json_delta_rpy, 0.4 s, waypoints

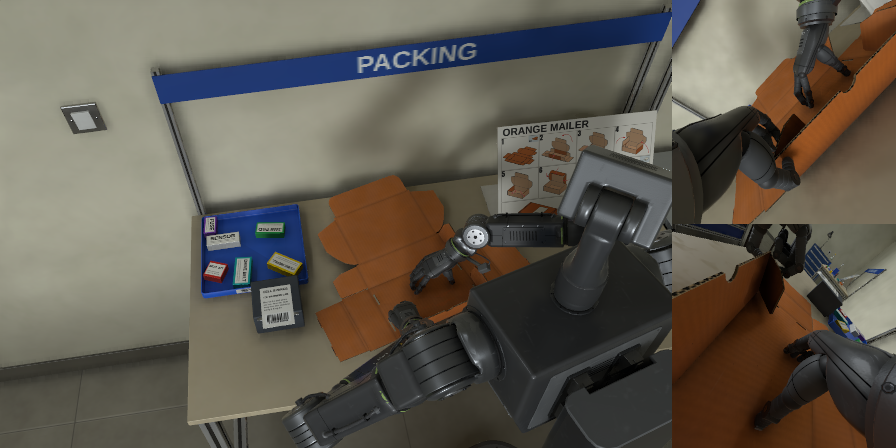R 458 -35 12, 2 2 -100, 16 99 2, 81, tips 12 -11 103, 18 87 105, 3 90 104, -10 90 102, -23 88 86. L 364 94 54, 21 -3 -98, -97 15 -21, 12, tips 13 -21 89, 15 -56 89, 5 -37 60, -8 -33 54, -18 -33 48. Base. Camera -295 492 1327, 61 -22 -76, -40 -92 -5

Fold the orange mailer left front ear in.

{"right": {"position": {"x": -0.5, "y": -1.3, "z": -9.4}, "rotation": {"roll": -1.4, "pitch": 0.8, "yaw": -0.2}, "thumb": {"thumb_x": 2.0, "thumb_y": 2.0, "thumb_z": 1.0}, "index": {"index_x": 0.5, "index_y": 2.1, "index_z": -0.5}, "middle": {"middle_x": -2.0, "middle_y": 2.0, "middle_z": 2.0}, "ring": {"ring_x": 0.0, "ring_y": 0.1, "ring_z": 0.0}, "little": {"little_x": 0.0, "little_y": -0.8, "little_z": 0.4}}, "left": {"position": {"x": -3.9, "y": -13.9, "z": -2.6}, "rotation": {"roll": 0.0, "pitch": 0.1, "yaw": -0.1}, "grip": 0.00, "thumb": {"thumb_x": 0.9, "thumb_y": -11.4, "thumb_z": -4.1}, "index": {"index_x": 2.4, "index_y": 14.9, "index_z": -5.8}, "middle": {"middle_x": 0.0, "middle_y": 0.1, "middle_z": -2.3}, "ring": {"ring_x": 0.0, "ring_y": 0.0, "ring_z": -1.5}, "little": {"little_x": 0.6, "little_y": 0.0, "little_z": -0.8}}, "base": {"forward": -0.1, "left": 0.0, "turn_left": 0.0}}
